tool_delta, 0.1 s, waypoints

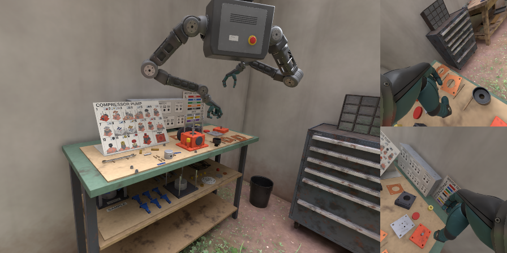R 315 21 1517, 0 100 -1, -88 0 48, 60, tips 15 9 124, 21 84 126, 4 85 125, -12 85 122. L 183 249 1260, 0 100 -1, -93 0 -37, 19, tips 16 -23 107, 17 -71 108, 6 -43 74, -10 -40 66. Base. Camera 425, 2 24 97, 100 -6 0

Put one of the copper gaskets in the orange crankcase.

R500499500500500500500t500500500i500501500m500500500r500500500 L492483522499501519499t500500500i499500500m500500499r500500499 B500500500
